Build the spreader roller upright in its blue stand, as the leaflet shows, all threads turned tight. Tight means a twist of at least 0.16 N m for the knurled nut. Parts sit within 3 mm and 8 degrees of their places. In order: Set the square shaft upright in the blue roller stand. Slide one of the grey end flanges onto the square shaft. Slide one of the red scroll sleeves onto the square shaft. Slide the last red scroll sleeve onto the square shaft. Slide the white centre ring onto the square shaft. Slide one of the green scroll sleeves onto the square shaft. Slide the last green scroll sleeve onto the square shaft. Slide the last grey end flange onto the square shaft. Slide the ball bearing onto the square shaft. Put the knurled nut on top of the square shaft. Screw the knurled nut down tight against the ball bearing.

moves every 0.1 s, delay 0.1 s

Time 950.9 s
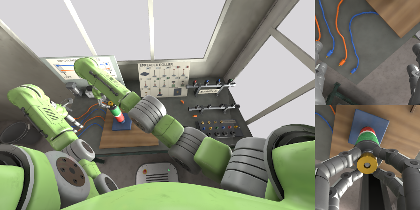C558 R433638340500600500588500548020t518482647i518518647m482518647r482483647e494584292 L378651318505600505571500429126t518574647i518426647m482426647r482574647e429610263

R502500498500448500500r500499500
R501500498500447501500t500501500
R502499499500446501500
R502499499500446500500
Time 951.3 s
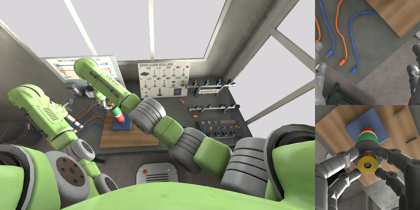C558 R433638339499600500529500596022t518481647i518519647m482519647r482481646e494587292 L378651318505600505571500429126t518574647i518426647m482426647r482574647e429609263

R502499499500447500500
R501499499500447500500
R501499499500447500500
R502499498500447500500
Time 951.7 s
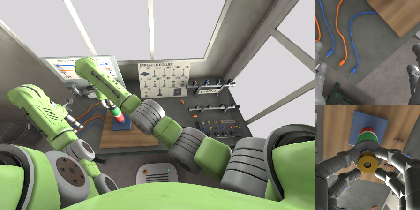C558 R433638340499600500450500587022t518481647i518519647m482519647r482481646e493590292 L378651318505600505571500429126t518574647i518426647m482426647r482574647e429609263

R502499498500446501500
R502499499500446501500
R501499499501446500500
R501499499501447500500
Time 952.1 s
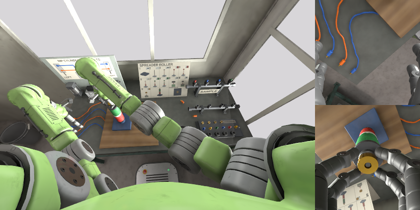C558 R433638340499600499403499524022t518481647i518519647m482519647r482481646e493592293 L378651318505600505571500429126t518574647i518426647m482426647r482574647e429609263

R501500498500447500500
R502499499500447500500
R502499499500447500500
R502499499500446500500
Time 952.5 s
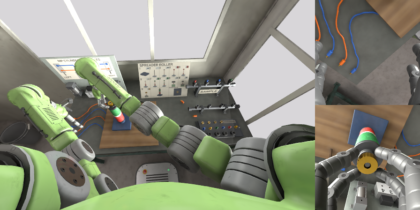C558 R433638340500600499416499446022t518481647i518519647m482519647r482481646e492594293 L378651318505600505571500429126t518574647i518426647m482426647r482574647e429609263

R501499498500446501500
R501499498500447501500
R502499499501447500500
R502499499501446500500
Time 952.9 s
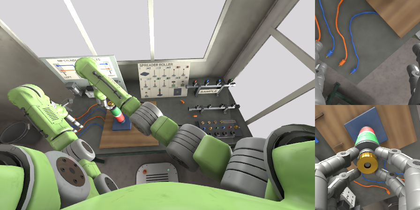C558 R433639340500600499481499402022t518481647i518519647m482519647r482481646e492596293 L378651318505600505571500429126t518574647i518426647m482426647r482574647e429609263

R502499498500446500500
R501499498500447500500
R501499499500447501500
R502499498500446501500
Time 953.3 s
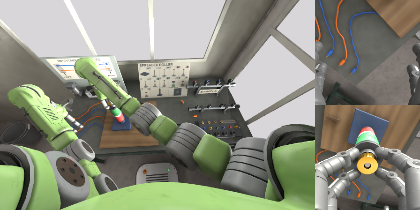C558 R433639340500600499558499418022t518481647i518519647m482519647r482481646e491597294 L378651318505600505571500429126t518574647i518426647m482426647r482574647e429610263

R502498498501446501500
R502499499501447500500
R502499499500447500500
R502499498500450500500
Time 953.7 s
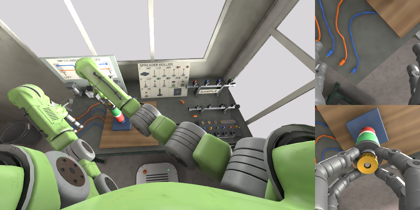C558 R433639340500600500599500486022t518481647i518519647m482519647r482481646e491598294 L378651318505600505571500429126t518574647i518426647m482426647r482574647e429609263

R501499498500469500500
R501499498500489500500
hold
hold
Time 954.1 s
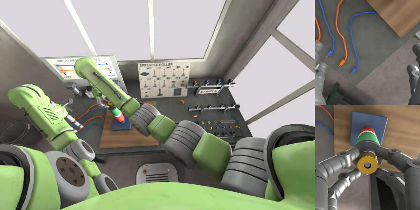C558 R433639339500600500597500524022t518481647i518519647m482519647r482481646e491598294 L378651318505600505571500429126t518574647i518426647m482426647r482574647e429609263

R502499499500503501500t500503500i500497500m500497500r500502500
R502499499500505501500t500505500i500495500m500495500r500504500
R502499499500511500500t500505500i500495500m500495500r500504500
R502499498500518500500t500505500i500495500m500495500r500504500
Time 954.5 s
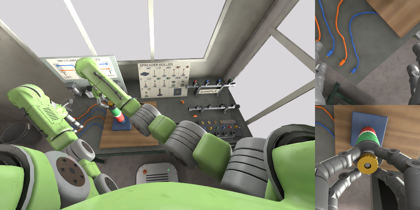C558 R433639340499600500598501518015t518485647i518516647m482516647r482483646e491599294 L378651318505600505571500429126t518574647i518426647m482426647r482574647e429609263

R502499498501532500500t500504500i500495500m500495500r500504500
R502499498501546499500r500504500
R501499498500552500500t500502499i500496498m500496498r500503499
R502499499500553500500t500507497i500492496m500489495r500508497
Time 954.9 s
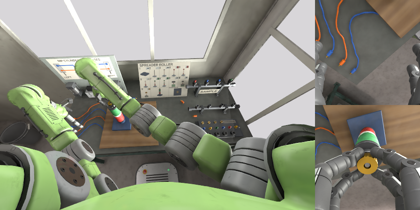C558 R433639339500600500593500464008t518488647i518511647m482513647r482487647e491598293 L378651318505600505571500429126t518574647i518426647m482426647r482574647e429609263

R502499499500554500500t500511495i500487494m500484492r500512494
R501499499500554500500r500512494
R501498498500554500500i500488494m500485493r500513494
R502497499501553500500t499508497i500488495m500486494r500513495e499495499
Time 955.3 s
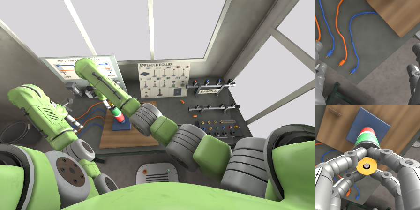C558 R433639339501600500538500408000t519492645i518507645m482509645r482490645e492595293 L378651318505600505571500429126t518574647i518426647m482426647r482574647e429609263

R502497499501553500500
R501497499500553500500m500486494
R501498499500554500500i500489495m500487495r500512495
R502498498500554500500t499505497i500492496m500490496r500509496e499494501
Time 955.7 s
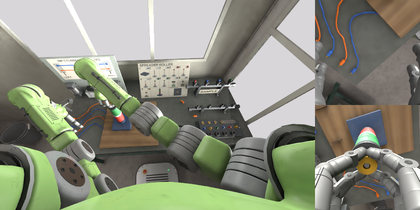C558 R433639339501600500470500405000t519493645i518506645m482508645r482491645e492594293 L379651318505600505571500429126t518574647i518426647m482426647r482574647e429609263

R502498498500553500500t499504499i500494498m500493498r500506498
R502498499500553500500t499502500i500497499m500495499r500504499
R502498499500553500500t499502500i500498499m500496499r500503499
R502499499500553500500t499501499i500499499m500497499r500503499
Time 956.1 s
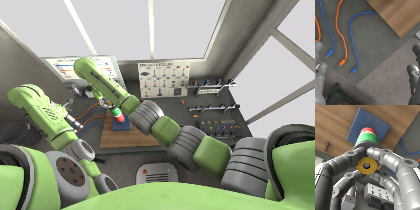C558 R433639339501600499406500466000t519492646i518507645m482509646r482490646e493590293 L379651318505600505571500429126t518574647i518426647m482426647r482574647e429609263

R502499499500553500500t499500499m500498499r500502499
R502499498500554500500i500501500m500499499e500492500
R502499498500554500500t499500500r500501500
R502499498500553500500m500499500
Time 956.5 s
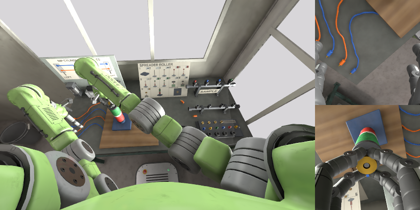C558 R433639340500600499406501535000t519491646i518507645m482509646r482490646e493587292 L379651318505600505571500429126t518574647i518426647m482426647r482574647e429610263

R502499499500553499500t499502500i500498500m500496499r500503499
R502499499500554499500e500495501
R501499498501554500500m500497499e500501500
R501499498501553500500t499501499i500500499m500498499r500502499e501501500
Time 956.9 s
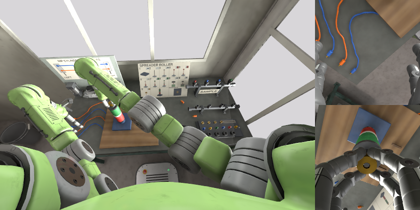C558 R433639340500600499460501592001t519491646i518508646m482509646r482490646e493583292 L378651318505600505571500429126t518574647i518426647m482426647r482574647e429609263

R502499498500553500500t499500500i500500499m500499500r500501500e499499501
R502499499500553500500i500501500e500501501
R502499499500554500500m500499500
R501499498500554500500e499500500 Le499499501
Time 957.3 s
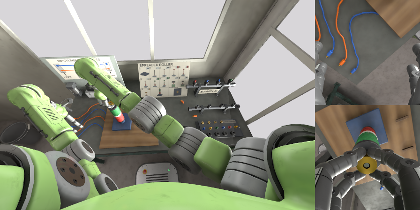C558 R433639340500600499548501588002t519491646i518508645m482510646r482490646e494583292 L378651318505600505571500429126t518574647i518426647m482426647r482574647e429609263

R501499498501553500500r500500499
R501499498501549500500m500499500e499495500
R501499499500531500500
R501499499500511500500
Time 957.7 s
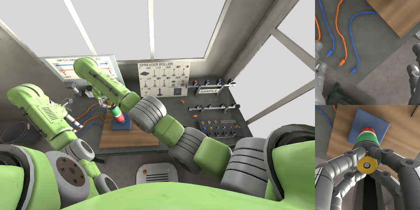C558 R433638339500600500594500533002t519491647i518509646m482510647r482489646e494582291 L378651318505600505571500429126t518574647i518426647m482426647r482574647e429609263

R502499499500502500500m500499499
Ri500501500
Rt500499500r500500501
R501499498500498500500t500497500i500503501m500501500r500498501
R501499498500495500500t500494500i500507501m500505500r500495501
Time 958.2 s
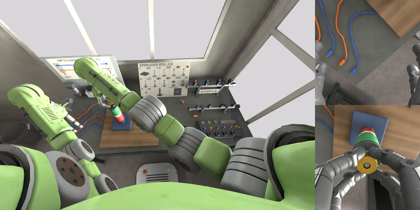C558 R433638340500600500596500529003t519490647i518509646m482510646r482489646e494582292 L378651318505600505571500429126t518574647i518426647m482426647r482574647e429609263

R501499499500490500500t499492500i500509501m500508500r500493500
R502499499500482500500t499493500i500508500m500508500r500493500
R502499499500467500500i500505500m500507500r500496500
R502500499500454500500i500502500m500503500
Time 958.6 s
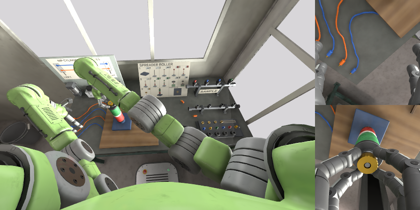C558 R433638340500600500587500549020t518482647i518518647m482518646r482482647e494583292 L378651318505600505571500429126t518574647i518426647m482426647r482574647e429609263

R501499499500448501500m500501500
R502499498500447500500m500499500
R502499498500447500500
R501499499500446500500
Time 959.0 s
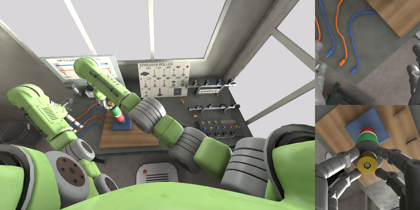C558 R433638339500600500537500593022t518481647i518519647m482519646r482482647e494585292 L378651318505600505571500429126t518574647i518426647m482426647r482574647e429609263

R501499499500446500500
R501499499500447500500
R502499499500447500500
R502499498500447500500
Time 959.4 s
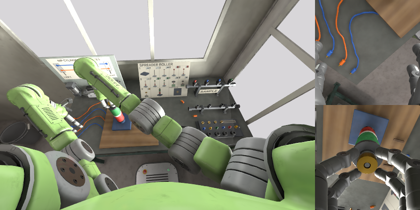C558 R433638340501600500449500586022t518481647i518519647m482519646r482482647e493589292 L378651318505600505571500429126t518574647i518426647m482426647r482574647e429609263

R502500498500447500500
R501500498500447500500
R502499499500447500500
R502499499500447500500
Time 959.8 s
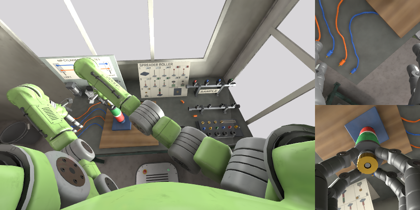C558 R433638339500600500403500523022t518481647i518519647m482519646r482482647e493592292 L378651318505600505571500429126t518574647i518426647m482426647r482574647e429609263

R502499499500446500500
R501499498500446500500
R501499499500447500500
R501499499500447500500
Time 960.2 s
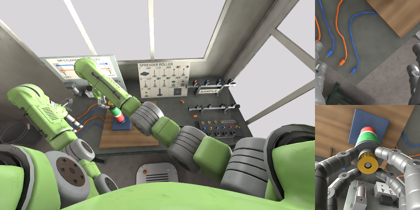C558 R433638339500600500416500445022t518481647i518519647m482519646r482482647e492594293 L378651318505600505571500429126t518574647i518426647m482426647r482574647e429609263

R502499499500446500500
R502499498500447500500
R502499498500447500500
R502499498500447500500
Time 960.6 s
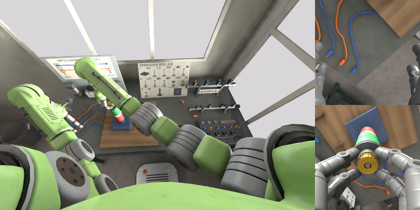C558 R433639339500600500481500402022t518481647i518519647m482519646r482482647e492596293 L378651318505600505571500429126t518574647i518426647m482426647r482574647e429609263

R501499499500447500500
R501499499501446500500
R502498499501446500500
R502499498500447500500
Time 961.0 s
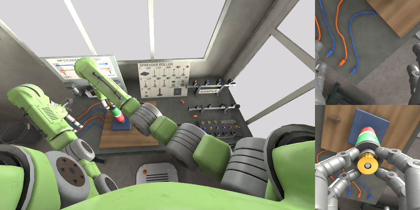C558 R433638340500600501558500419022t518481647i518519647m482519646r482482647e492597293 L378651318505600505571500429126t518574647i518426647m482426647r482574647e429609263

R502499498500447500500
R502499499500447500500
R501499499500446500500
R502499498500450500500
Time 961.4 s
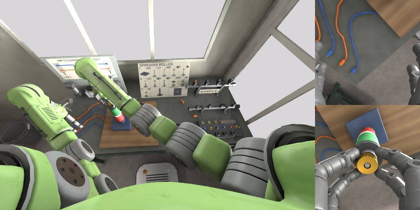C558 R433638340500600500597500476022t518481647i518519647m482519646r482482647e491598293 L378651318505600505571500429126t518574647i518426647m482426647r482574647e429609263

R502499498500469500500
hold
hold
hold
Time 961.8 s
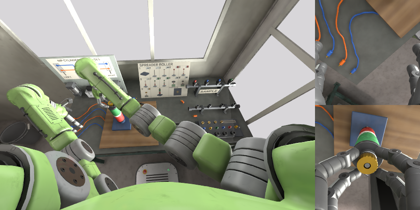C558 R433639340500600500597500523022t518481647i518519647m482519646r482482647e491599294 L378651318505600505571500429126t518574647i518426647m482426647r482574647e429609263

R502499499500502501500t500505500i500495500m500496500r500505500
R501499499500505501500
R501499498500510500500t500505500i500495500m500496500r500505500
R502498498500518500500t500505500i500495500m500495500r500505500
